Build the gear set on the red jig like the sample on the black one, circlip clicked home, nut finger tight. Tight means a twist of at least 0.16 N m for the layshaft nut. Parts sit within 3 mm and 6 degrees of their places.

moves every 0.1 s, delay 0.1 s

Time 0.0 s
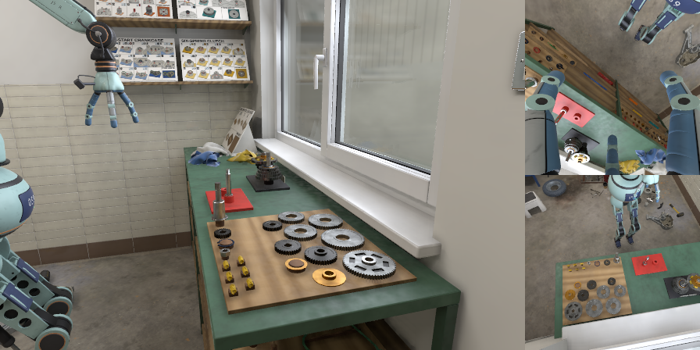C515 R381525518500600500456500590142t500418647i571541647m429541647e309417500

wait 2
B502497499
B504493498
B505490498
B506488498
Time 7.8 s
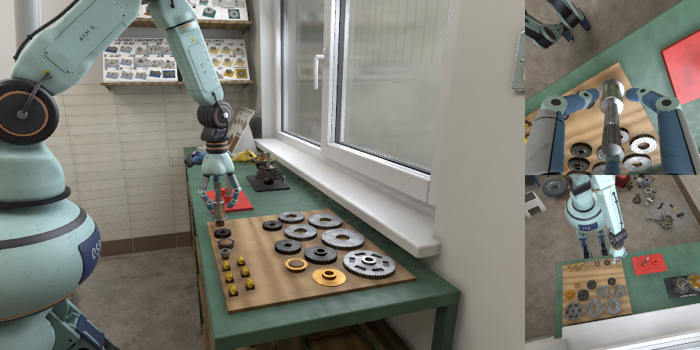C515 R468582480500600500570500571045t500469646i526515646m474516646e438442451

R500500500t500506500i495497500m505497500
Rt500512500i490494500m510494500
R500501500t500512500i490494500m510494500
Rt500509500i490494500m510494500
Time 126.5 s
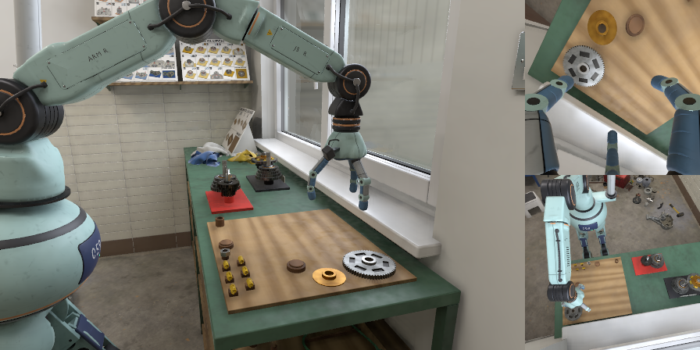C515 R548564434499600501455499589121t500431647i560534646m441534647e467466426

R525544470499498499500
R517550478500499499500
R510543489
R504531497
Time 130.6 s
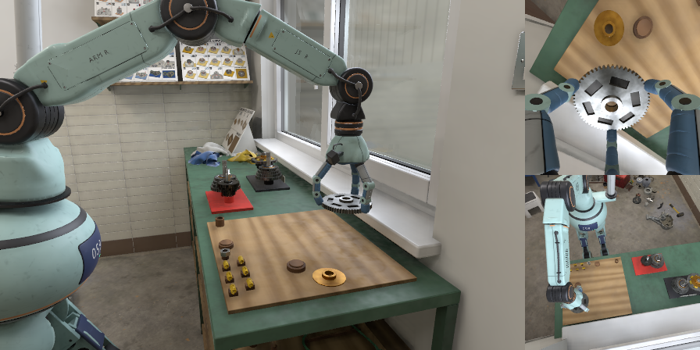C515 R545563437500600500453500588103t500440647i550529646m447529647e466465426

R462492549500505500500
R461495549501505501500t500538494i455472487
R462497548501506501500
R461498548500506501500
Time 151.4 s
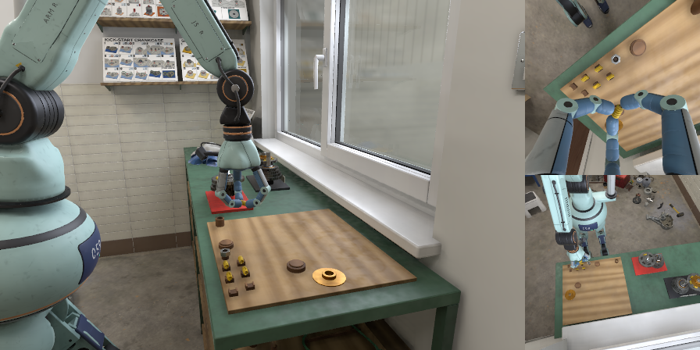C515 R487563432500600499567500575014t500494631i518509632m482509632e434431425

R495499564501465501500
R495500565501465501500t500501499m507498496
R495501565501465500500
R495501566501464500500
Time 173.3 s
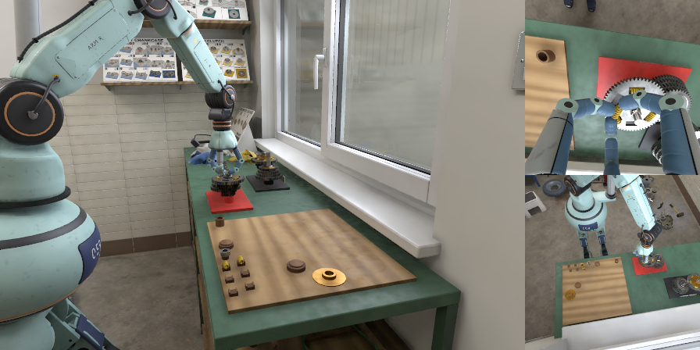C515 R467571519500600500513500599013t500495630i518508631m483508632e432448467

R500507501500510500500
R500509500500508500500i493499497
R500509500
R500507500m508499496
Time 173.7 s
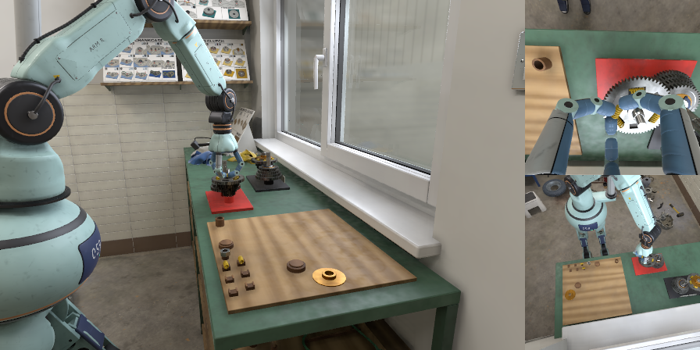C515 R467575520500600500523500597013t500495630i517508632m482508632e433450468

R500504500
hold
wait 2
R500499500i496499499m504499498
Rt500499500i499500500m501500500
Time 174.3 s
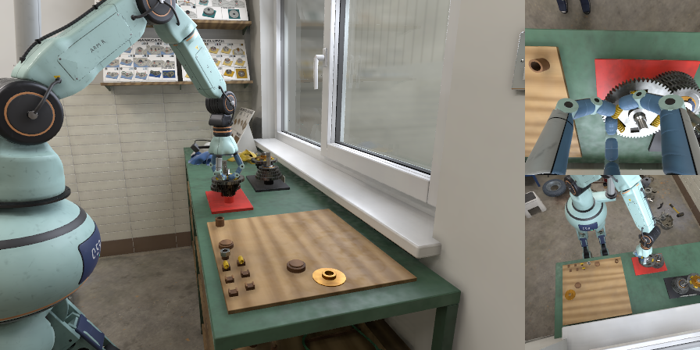C515 R467576520500600500523500597013t500495630i517508632m483508632e433451468

R499499500t500498500i502501500m498501500
Rt500495500i504502500m496502500
Rt500483501i509506500m491506500
Rt500482502i509507500m491507500
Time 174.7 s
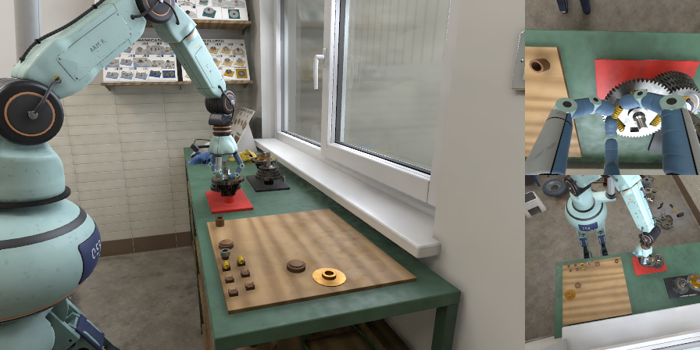C515 R467575520500600500523500597019t500492630i520510632m480509632e433451468

R500499500t500486502i504504500m497504500
R500497500i498500500m503500500
R500489500i496498500
R500481499t500499500
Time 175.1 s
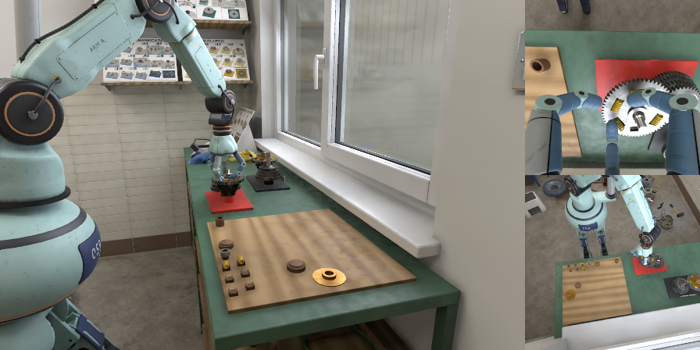C515 R467575520500600500523500597039t500475632i526515632m475514632e433450468

R500475494
R501473485500501500500
R503482468500506500500
R504493452500512500500
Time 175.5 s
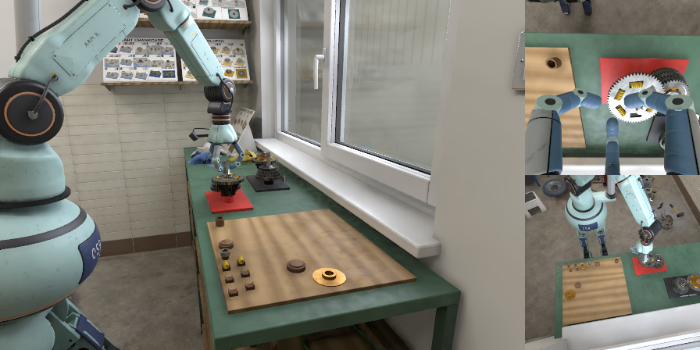C515 R467565517500600500524500597036t500474632i523513632m478513632e430444463

R504499442499516500500
R504500439499519500500
R504500437500521500500
R504500437500521501500
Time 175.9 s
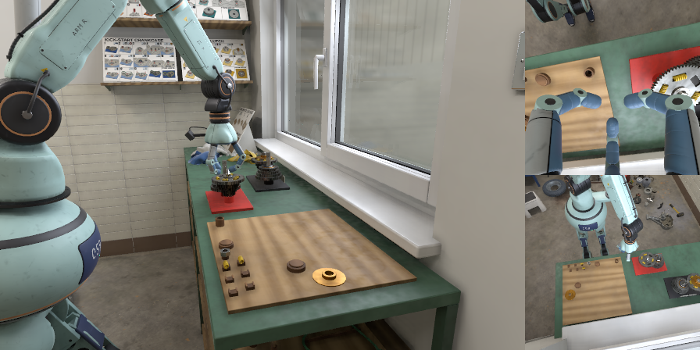C515 R469563490500600501549499587035t500474632i523513632m478513632e429434446

R504500437499521501500
R505501438499521500500
R505502437499521500500
R505503437499521500500
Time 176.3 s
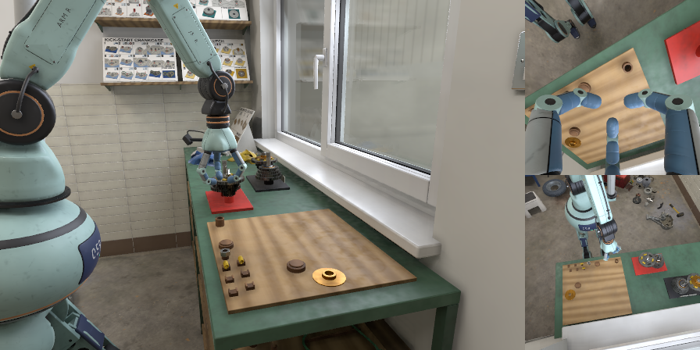C515 R472563462500600501574499567035t500474632i523513632m478513632e429429433

R505507438499521500500
R505512440499521500500
R504521442498521500500
R504531447498520500500
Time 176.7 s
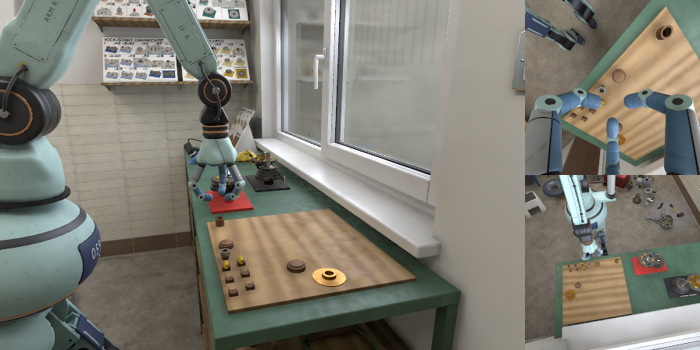C515 R475567435500600501592499540035t500474632i523513632m478513632e433430424

R504541459499518500500
R503546471499516500500
R502541484499510500500
R501530493499504499500
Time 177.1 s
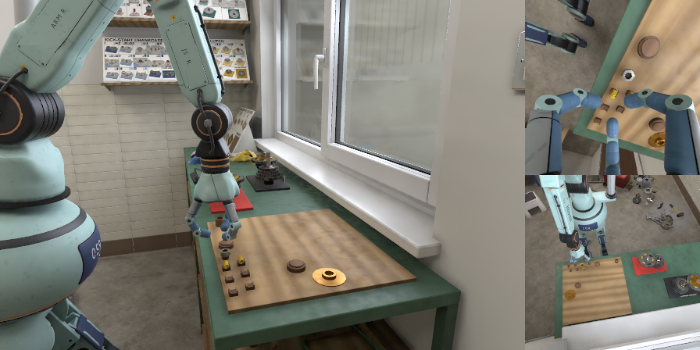C515 R476585419499600500599501515035t500474632i523513632m478513632e448441419

R500515498499504499500
R500505500500505500500
R500501501500503500500
hold
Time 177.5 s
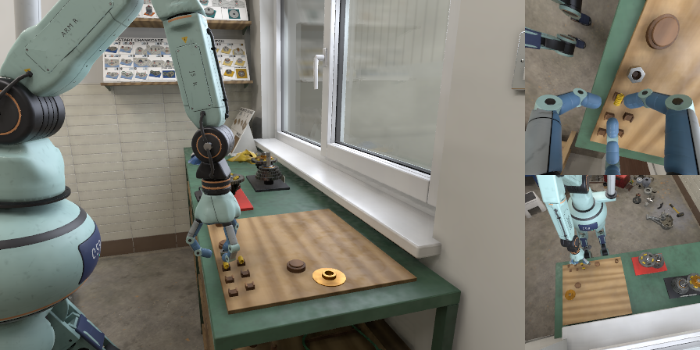C515 R476590418500600500600500509035t500474632i523513632m478513632e451444419

hold
hold
R500508501500504500500
R501516501500508500500
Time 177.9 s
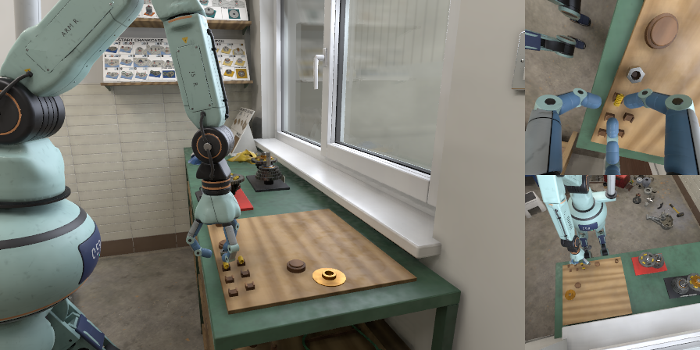C515 R476591418500600500600500509035t500474632i523513632m478513632e452444419

R501517501500506500500
R501511501
R500506500
hold
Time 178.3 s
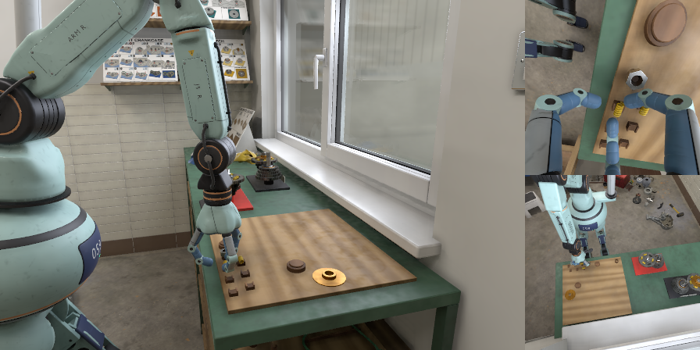C515 R476597419500600500600500501035t500474632i523513632m478513632e456449420

hold
hold
Rt500504500i496498500m504498500
R500501500
Ri496498500m504498500
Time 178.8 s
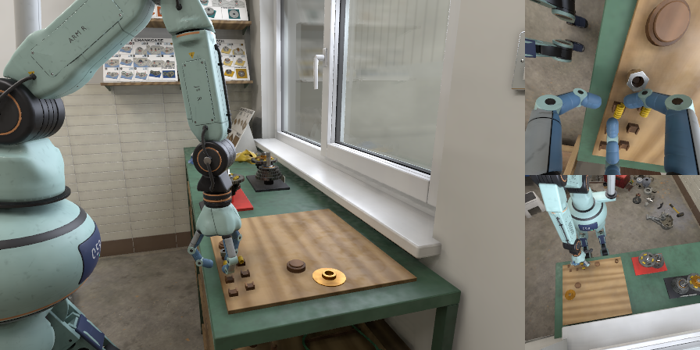C515 R476597418500600500600500501032t500476632i521512632m479512632e457450420

Rt500503500i496498500m504498500
Rt500503500i500500501m500500501
Rt500503500i501501500m499500500
Rt500504500
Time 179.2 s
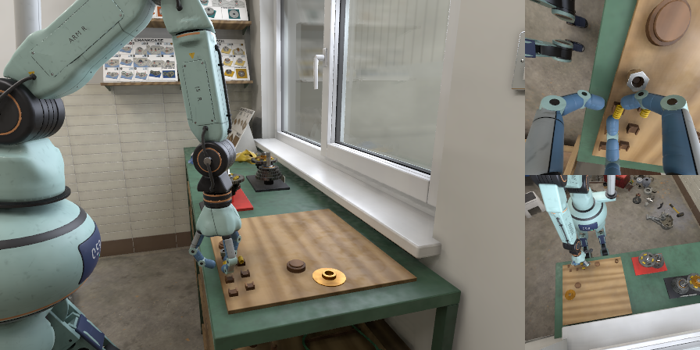C515 R476598418500600500600500501026t500480632i519511633m481511633e457450420

Rt500504500
Rt500504500
R500499500t500503500
R500496500t500503500
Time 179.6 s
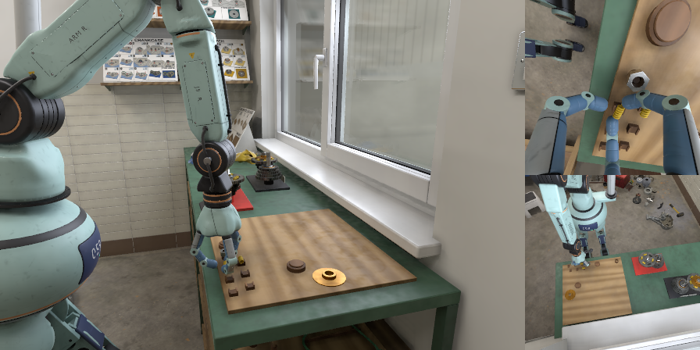C515 R476598418500600500600500502024t500485632i520512633m481511633e456450420

R500492500t500503500
R500481501t500503500
R500469503t500503500
R498456510500503500500t500504500
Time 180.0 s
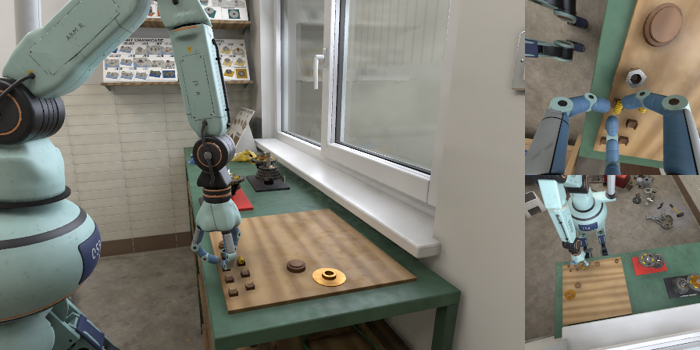C515 R476591419500600500600500501022t500488632i520512633m481511633e450443420

R497448519500505500500
R496452532500507500500t500504500
R495460544500508501500t500504500
R494471553501509501500t500500499i499499500m502499500
